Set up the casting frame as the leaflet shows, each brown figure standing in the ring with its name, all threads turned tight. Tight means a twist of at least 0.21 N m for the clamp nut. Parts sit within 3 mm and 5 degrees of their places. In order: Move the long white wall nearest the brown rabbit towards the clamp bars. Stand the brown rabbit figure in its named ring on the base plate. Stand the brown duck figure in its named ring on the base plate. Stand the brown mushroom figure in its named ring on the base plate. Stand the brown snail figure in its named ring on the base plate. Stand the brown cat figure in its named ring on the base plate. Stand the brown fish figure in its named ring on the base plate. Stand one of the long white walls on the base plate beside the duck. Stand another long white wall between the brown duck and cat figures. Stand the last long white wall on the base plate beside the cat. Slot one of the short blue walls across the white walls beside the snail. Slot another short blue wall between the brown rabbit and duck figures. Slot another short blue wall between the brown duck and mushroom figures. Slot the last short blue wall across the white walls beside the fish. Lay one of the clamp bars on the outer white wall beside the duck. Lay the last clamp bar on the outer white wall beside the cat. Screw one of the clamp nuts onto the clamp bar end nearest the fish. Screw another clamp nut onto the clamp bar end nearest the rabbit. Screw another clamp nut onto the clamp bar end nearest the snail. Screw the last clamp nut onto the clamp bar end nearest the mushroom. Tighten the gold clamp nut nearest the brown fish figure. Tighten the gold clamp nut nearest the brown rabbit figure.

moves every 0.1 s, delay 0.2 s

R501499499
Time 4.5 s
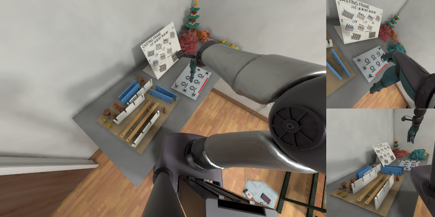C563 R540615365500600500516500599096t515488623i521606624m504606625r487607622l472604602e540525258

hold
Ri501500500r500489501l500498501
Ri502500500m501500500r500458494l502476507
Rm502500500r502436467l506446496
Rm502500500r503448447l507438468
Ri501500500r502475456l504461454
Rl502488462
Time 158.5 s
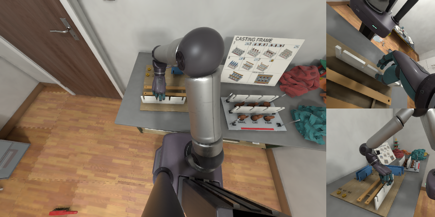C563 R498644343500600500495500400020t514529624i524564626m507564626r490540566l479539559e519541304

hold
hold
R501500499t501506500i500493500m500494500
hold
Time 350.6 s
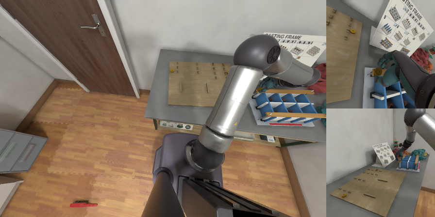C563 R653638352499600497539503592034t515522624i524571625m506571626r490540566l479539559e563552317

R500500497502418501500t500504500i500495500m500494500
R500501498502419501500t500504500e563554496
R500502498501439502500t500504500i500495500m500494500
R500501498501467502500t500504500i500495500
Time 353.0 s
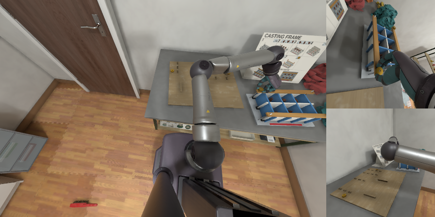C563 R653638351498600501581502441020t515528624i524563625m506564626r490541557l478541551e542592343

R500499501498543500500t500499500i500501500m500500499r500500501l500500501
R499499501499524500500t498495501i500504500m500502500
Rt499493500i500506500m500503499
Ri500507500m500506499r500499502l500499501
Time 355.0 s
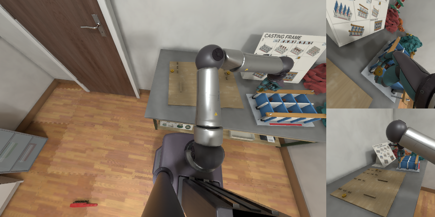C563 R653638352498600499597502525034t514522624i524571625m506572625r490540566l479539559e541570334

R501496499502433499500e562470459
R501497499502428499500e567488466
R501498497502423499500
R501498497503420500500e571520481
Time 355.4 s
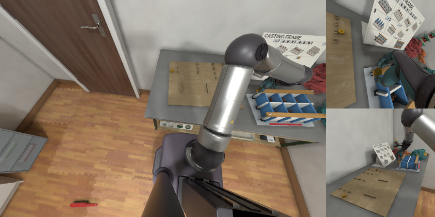C563 R653638352498600498559503581034t514522624i524571625m506572625r490540566l479539559e557553320

R501498496503418500500m500499500
R500500497502418501500t501509500i500491500m500495500
R500501497502419501500e563554497
R500502497501436502500t500504500i499496500m500495500
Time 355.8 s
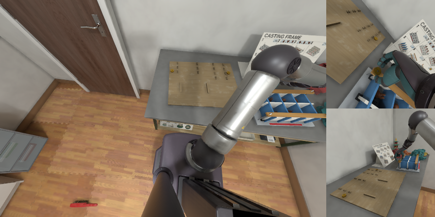C563 R653638352501600499478502597034t515522624i524571625m506571625r490540566l479539559e578556313

R499501498501464502500t500496500m500495500
R499501498500501501500t499500500i499498500m500499500
R499499497500535501500t500506499i500495499m500499499r500500499l500500499
R499499497500559500500t501512497i499493498m500497498r500500497l501500497e459459500
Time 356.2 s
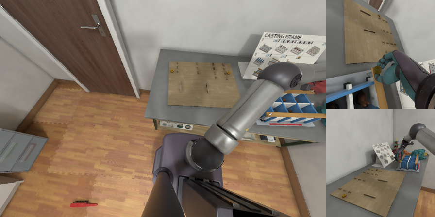C563 R653639352500600500425500566025t515526624i524567625m506565625r490540566l479539559e593570312

R499499497500572500500t501513497i499492498
R498498497500576500500t502511497m500496499r500500497e438458505
R498498498500578500500r500500497l501500498
R498497499500578499500t504511497l501500498e430476514
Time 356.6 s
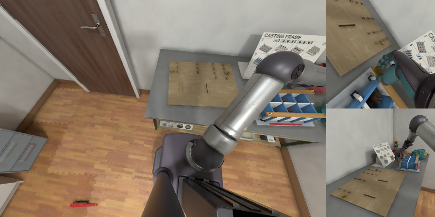C563 R654639352500600499475501597019t513530624i524565625m506562624r490540563l479539557e584560312

R499497501500578499500r500500497l500500498e427492524
R499496502500574499500t505512497r500501497l500500498e427512536
R499495504501569498500e431531544
R499495505501563498500t506512497r500501497l500501498e436549549
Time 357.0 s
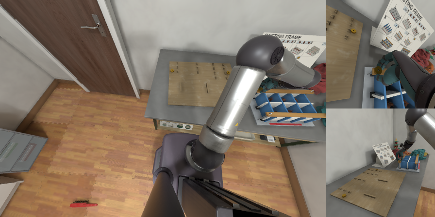C563 R653639351498600499556502583018t512529624i524564625m506561624r490540560l479539555e564552316

R498495505500560497500
R499496505500559497500r500501498l500501498
R499497503499561498500t508513497i499495499l500501499e471584542
R500499501499563498500r500501499l500501499
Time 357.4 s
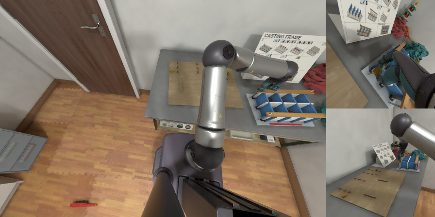C563 R653638351498600500596502528019t511528624i524563625m506562624r490541557l478540552e545563331

R500500500499568499500i498496499m500496498r500502499l500501499
R501500501499572499500e533562516
R501500501498576499500
R501499501498578500500t506512497
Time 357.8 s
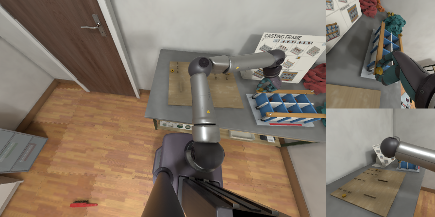C563 R653638351499600502592502460020t514528624i524563625m506563624r490543556l478541551e539587342

R501499501497565500500t503505499i500498499m500498499
R501499501498546500500t500499500i501500500m500499500e557509491
R501499501498526500500t500496500i500502500m500501500
Rt500494500i500504500m500502499
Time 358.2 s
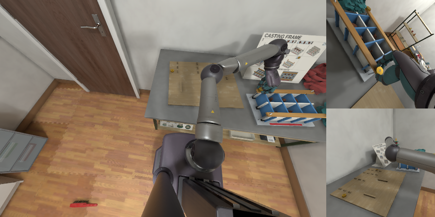C563 R653638352500600501538501407021t514529624i524564625m506566625r490543556l478542551e557598343

Rt500493500i499508500m500505499r500498503l500500502
Rt501495500m500506500r500499503l500499503
Ri500504500m500506500r500498507l501498506
Rm500501501r500499504l501499503
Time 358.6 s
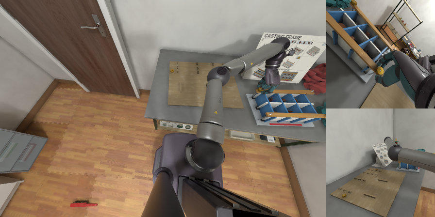C563 R653638352500600500523500403033t514523624i523570626m506570624r490542557l478542552e565600341

Rl501498504
R499495499r500500502l501499503
R498489500500499500500
R492483502500497500500r500500502l500500502
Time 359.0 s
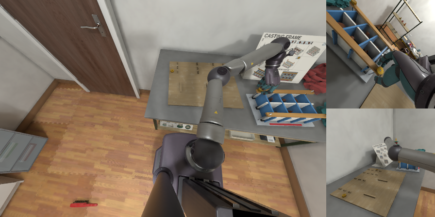C563 R653638352500600500523500403037t514521624i524572626m506573625r490541562l479539557e565600341

R484481506500493500500r500500502
R469484513500487500500
R453490521500481500500i500501500m500501500
R438495527500475500500r500499501e421499508
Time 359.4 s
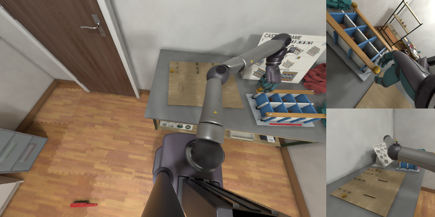C563 R651634353500600500527500404036t514521624i524572626m506572625r490541565l479539559e563598341

R428498531500471500500e412500503
R423499534500468500500e409501496
R420499535500467500500e411500489
R420499535500466500500e416500483
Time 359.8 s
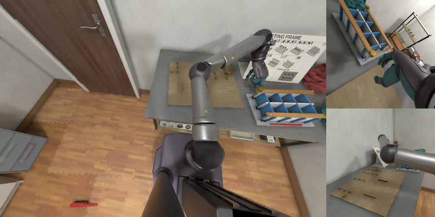C563 R632632362500600500552500414037t514521624i524573626m506573625r490540566l479539559e542596344

R420499535500466500500e422499478
R420499535500467500500e429498474
R420499535500467500500e435498471
R420499535500467500500e440498468
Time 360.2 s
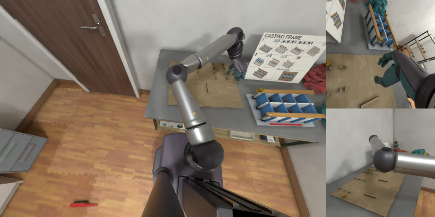C563 R607632374500600500579500439037t514521624i524573626m506573625r490540566l479539559e515596340

R420499535500466500500e446497467
R420499535500466500500e453495467
R420499535500466501500e459496468
R420499535500467501500
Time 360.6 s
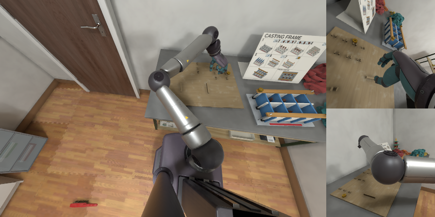C563 R582632386500600500596500471037t514521624i524573626m506573625r490540566l479539559e495595331

R421499535500467500500
R421501535501467500500e473496473
R420506535501466500500e477498476
R421516535501467501500e480504479
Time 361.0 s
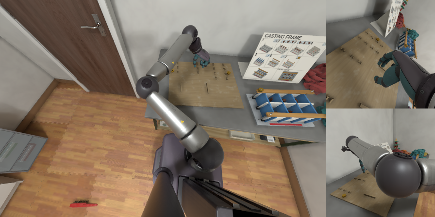C563 R558632398500600499600500507037t514521624i524573626m506573625r490540566l479539559e483593321

R423530534500467501500e484508484
R431540531500471501500e487515489
R442546525500475500500
R458540518501482500500
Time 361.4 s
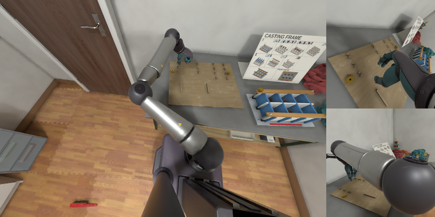C563 R533637410500600500591500542037t515521624i524573626m506573625r490540566l479539559e476594314

R474530511501489501500
R487517505
hold
R499502500500499500500
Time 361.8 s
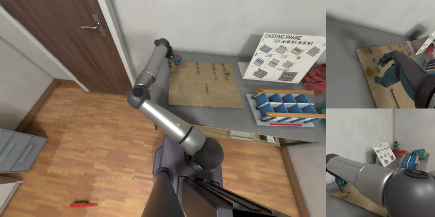C563 R520650416500600500581500559037t515521624i524573626m506573625r490540566l479539559e473599312

R500500499
hold
hold
hold
hold
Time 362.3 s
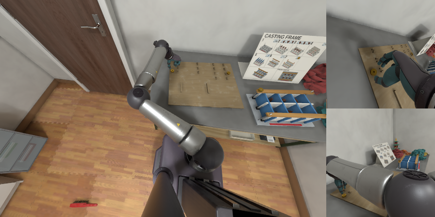C563 R519651416500600500580500560037t515521624i524573626m506573625r490540566l479539559e473600312

R502499500
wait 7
R501499499
hold
hold
R502501499
R502504499501500500500
R503511499
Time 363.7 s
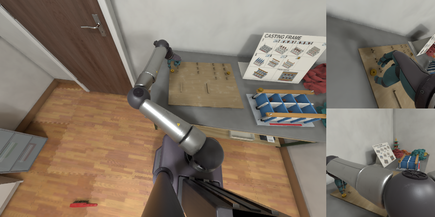C563 R519651417500600500580500560037t515521624i524573626m506573625r490540566l479539559e473600313

R502517499
R502522499
R501524499e499516502
R501520499
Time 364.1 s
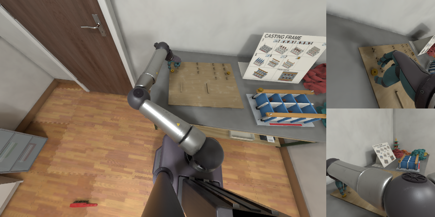C563 R520655417500600500580500560037t515521624i524573626m506573625r490540566l479539559e473601313

R501514499
R501507499
R501503499
hold
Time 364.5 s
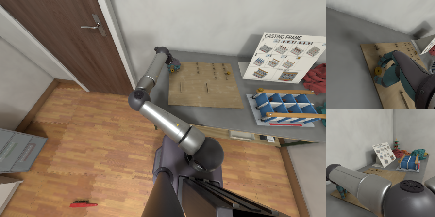C563 R520661417500600500580500560037t515521624i524573626m506573625r490540566l479539559e473605313

Rt500504501i500495500m500495500
hold
Rt500504500i500494500m500495500
Rt500506500i500494500m500495500
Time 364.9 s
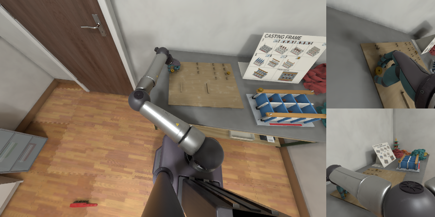C563 R520662417500600500580500560034t515522624i524571626m506571626r490540566l479539559e473605313

Rt500506500i500494500m500495500
Ri500494500m500495500
Rt500500499i500499500m500494500
Rt501505499i500497499m500498499
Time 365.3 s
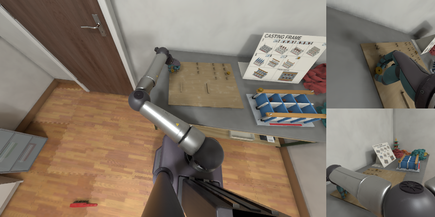C563 R520662417500600500580500560023t515527625i524565626m506565626r490540566l479539559e473605313

Rt501511497i499496498m500497498r500500498l500501499
Rt501515496i499494498m500497497r500500497l501500497
Rt501511497i499496499m500497498l501501497
Ri499495499m500495499r500500497
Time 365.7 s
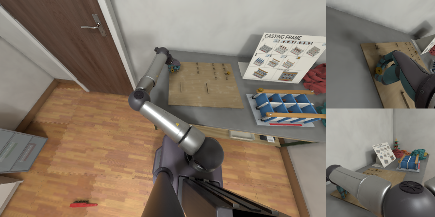C563 R520662417500600500580500560021t515528625i524564625m506564625r490540565l478539559e473605313

Ri499494499m500495499r500500497l501500498
Rm500494498l500500498
Rt501510498r500500497l500500498
Ri499494498l500500498
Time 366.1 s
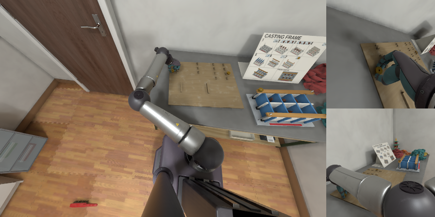C563 R520662417500600500580500560020t515529624i524564626m506565626r491540561l479540555e473605313

Rt501511497r499501497l500501498
Rt501512497i499494498l500501498
hold
Rr500501499l500501499
Rr500501499l500501499
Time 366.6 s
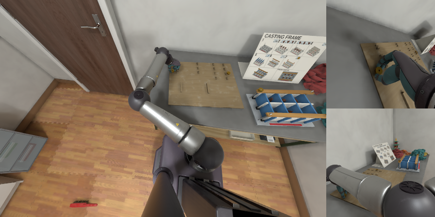C563 R520662417500600500580500560020t515529624i524563626m506564625r490541558l479541552e473605313

R501498499t501513497m500494498
R503493497i499493498r500501499
R507485494r500502499
R516469487500499500500
R528453478500498500500e498467490
R543440467500497500500e498456484
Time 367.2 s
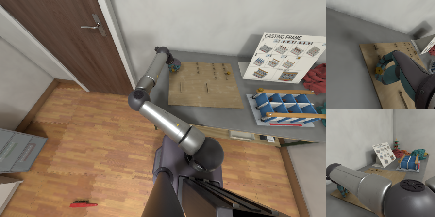C563 R521659416500600500580500560020t515529625i524563625m506564625r490543556l478542551e472604313

R555436457500496500500e501448482
R564441450500495500500e506445482
R569452446500495500500e510445483
R570469444500495500500e515449486
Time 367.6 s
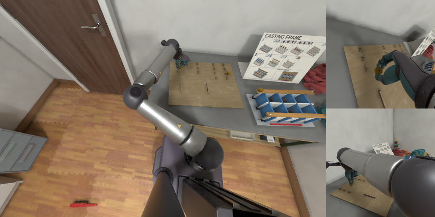C563 R534641406500600501578500563020t515529625i524563625m506564625r490543556l478542551e472592309

R571483443499495500500e519451490
R571494443499495500500e525452494
R572498443499495500500e532451496
R571500444500495500500e539450498
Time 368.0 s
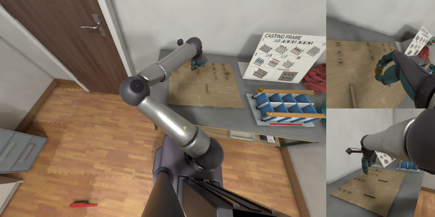C563 R555631389499600501574500567020t515529625i524563625m506564625r490543556l478542551e476575304

R571500444500494500500e547449498
R571500444500494499500
R571500443500495499500
R571500443500495499500t502514496e566454495
